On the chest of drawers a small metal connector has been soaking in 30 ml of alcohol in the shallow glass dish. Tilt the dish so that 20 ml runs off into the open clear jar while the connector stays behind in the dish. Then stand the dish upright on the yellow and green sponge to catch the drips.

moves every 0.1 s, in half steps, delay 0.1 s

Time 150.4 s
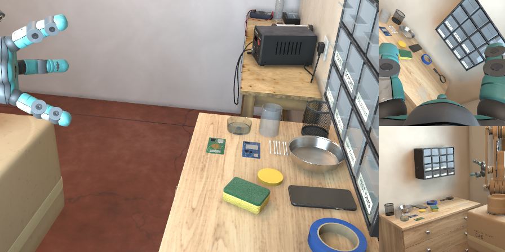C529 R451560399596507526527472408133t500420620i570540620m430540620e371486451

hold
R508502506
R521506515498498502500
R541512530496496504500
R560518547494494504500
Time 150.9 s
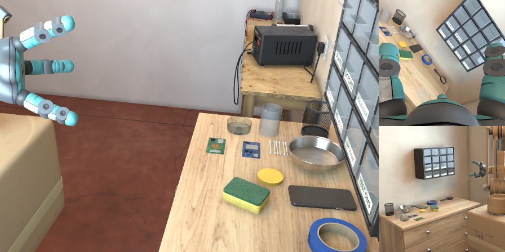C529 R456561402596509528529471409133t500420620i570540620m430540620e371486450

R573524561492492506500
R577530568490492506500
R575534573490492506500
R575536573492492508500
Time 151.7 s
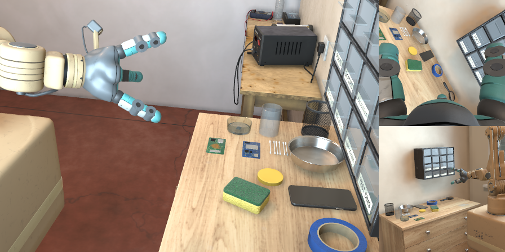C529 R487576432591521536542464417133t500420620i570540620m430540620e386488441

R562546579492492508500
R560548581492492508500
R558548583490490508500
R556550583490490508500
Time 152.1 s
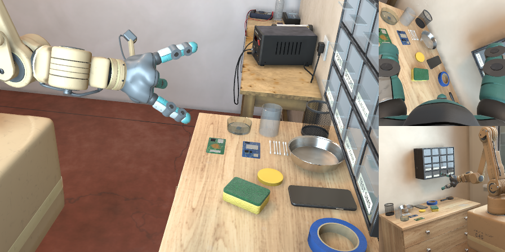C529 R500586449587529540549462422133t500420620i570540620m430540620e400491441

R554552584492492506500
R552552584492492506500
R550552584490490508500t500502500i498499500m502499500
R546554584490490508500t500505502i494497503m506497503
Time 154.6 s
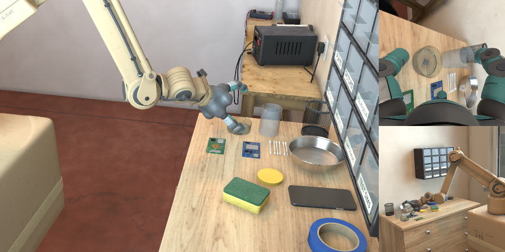C529 R538634517570553548571458443109t500435619i556532619m443533620e443527472

R537536526t500506501i491495501m508496501
R527526519t500503500i497498500m502499500
R519518513t500505500i496498500m503498500
R510508506t500507500i495497500m505497500
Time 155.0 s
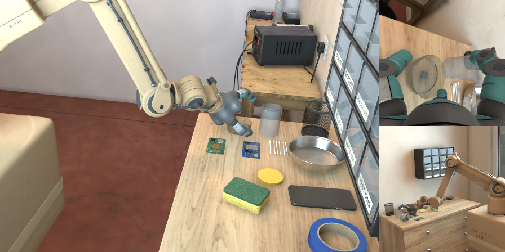C529 R546641522570553548571458443098t500440620i551529620m447530620e448537476

Rt500510500i492496500m508496500
Rt500511500i490494500m510495500
Rt500511500i490494500m510494500
R498500500t500499500i490494500m499500500
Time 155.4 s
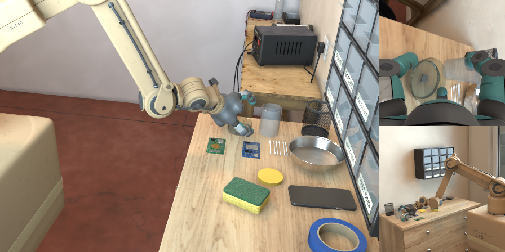C529 R546641522570553548571458443082t500449620i543525620m453527620e449538476

Rt500503499i498499499m504498499
R500500500t500508498i494496498m511494498
Rt500514496i489494495m517490496
R500500500t500514497i489493496m518490496
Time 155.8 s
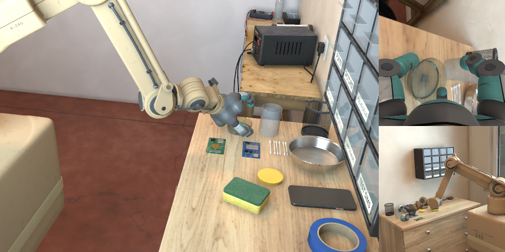C529 R546642522570553548571458443074t500451619i534519618m453527620e449538476

Rt500515497i490494496m520489495
Ri495497498
hold
hold
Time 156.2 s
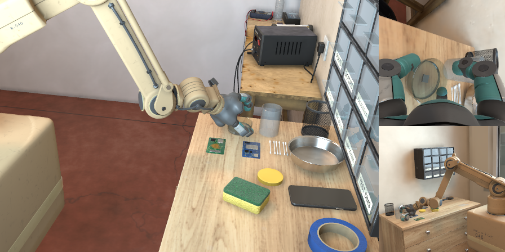C529 R546642522570553548571458443067t500452619i525515615m453527620e449538476

R500490500498500502500
R500478500
R500462500498498504500
R502450500496498504500
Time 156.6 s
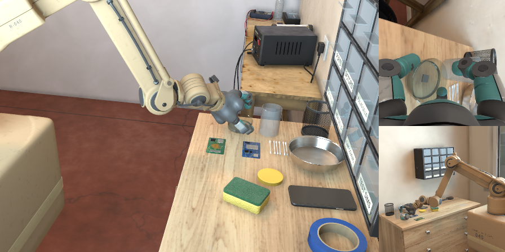C529 R546639522569554548571458444066t500452619i525514615m453527620e448536476

R504436502490498506500
R508426504484498507500
R520424499480496509500
R536430490478496511500
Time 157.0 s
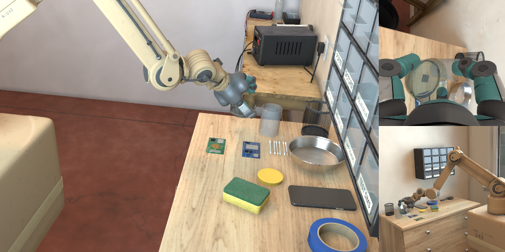C529 R548625523566561544574457449066t500452619i525514615m453527620e442526474

R553450481476496511500
R563470475476498509500
R561488475480498507500m520490495
R551496478486498507500m520490495
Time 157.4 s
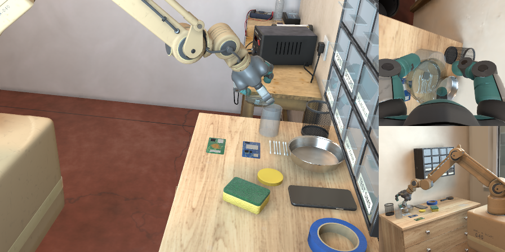C529 R560616518558574533580455459066t500452619i525514615m453527620e442524472

R537500484490498504500m520490495
R526500489492500502500m520490495
R512500493m520490495
R502500498498500500500m520490495
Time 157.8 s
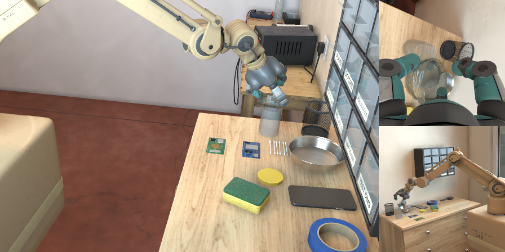C529 R566616515556577529581455462066t500452619i525514615m453527620e444528472

Rm520490495
Rm520490495
R500498500m520490495
Rm521490495
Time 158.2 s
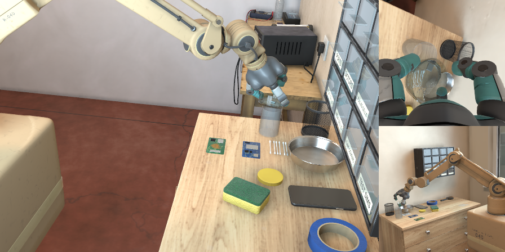C529 R566616515556578529581455463066t500452619i525514615m453527620e445528472

Rm521491495
R500500502496500502500m521491495
R500500504490500504500m521491495
R500500506484500507500m521491495
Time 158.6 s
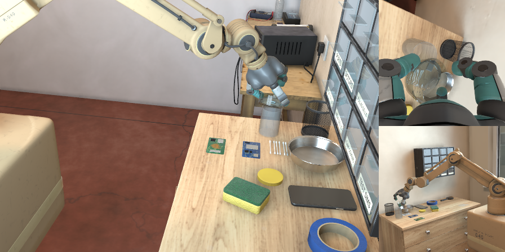C529 R566616516555579527582455463066t500452619i525514615m453527620e445528472

R500502508482500507500m521491495
R500504508482500507500m521491495
R502502504484500507500m521491495
R500500502486500507500m521491495
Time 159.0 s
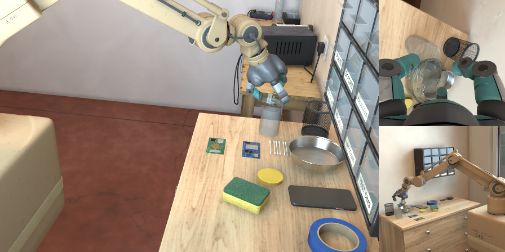C529 R567617517551585516584456470066t500452619i525514615m453527620e446532475

R500500502488500505500m521491495
R500500504492500504500m521491495
R500498502492500502500m521491495
R500498500492500502500m521491495
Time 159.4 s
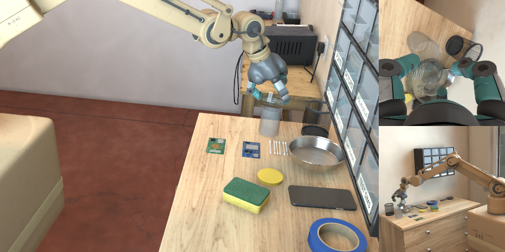C529 R567617518548587511586456472066t500452619i525514615m453527620e446533477

R500500502492500502500m521491495
R500500502494500504500m521492495
R500498502492500504500m521492495
R500498500492500504500m521492495
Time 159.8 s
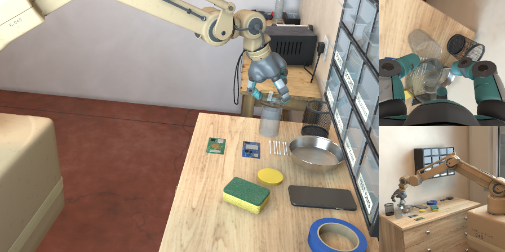C529 R567617518545589506587457475066t500452619i525514615m453527620e447536478

R500500502492500502500m521492495
R500500502490500504500m521492495
R500500504488500505500m521492495
R502500504488500505500m521492495
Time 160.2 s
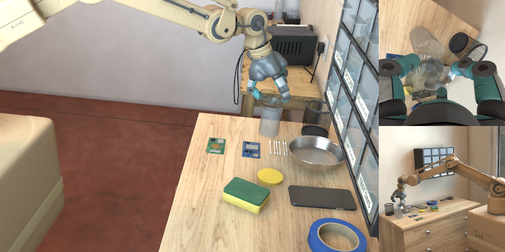C529 R567618518543590499588458478066t500452619i525514615m453527620e448539480

R502500502490500504500m521492495
R500500502490500504500m521492495
R500500504488500505500m522492495
R500500504488500505500m522492495
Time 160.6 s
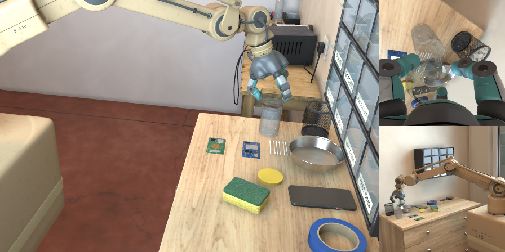C529 R568618519540591493589460481066t500452619i525514615m453527620e449542482

R500500504488500505500m522492495
R500500502490500504500m522492495
R500500502492500502500m522492495
Rm522493495
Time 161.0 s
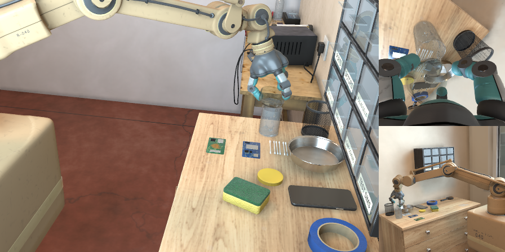C529 R568618520537592486591461484066t500452619i525514615m453527620e450548484

Rm522493495
Rm522493495
Rm522493495
Rm522493495
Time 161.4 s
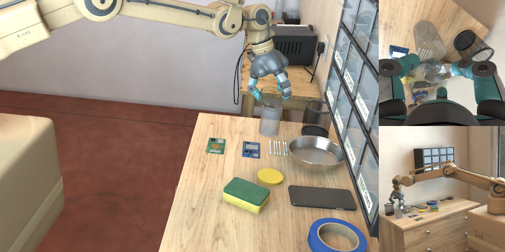C529 R568618520537592485591461485066t500452619i525514615m453527620e450549484

Rm522493495
Rm522493495
Rm522493495
Rm522493495
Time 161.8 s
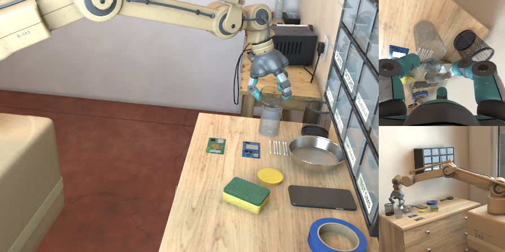C529 R568618520537592485591461485066t500452619i525514615m453527620e450549484

Rm522493495
R500498498504500500500m522493495
R500498496510500498500m522493495
R498494494518500493500m522493495
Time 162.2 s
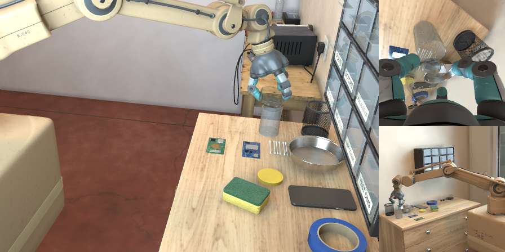C529 R568618519537592487591461484066t500452619i525514615m453527620e450548484

R496492494524500489500m522494495
R496492492527500487500m522494495
R495492486531500487500m522494495
R489486469531504485500m522494495
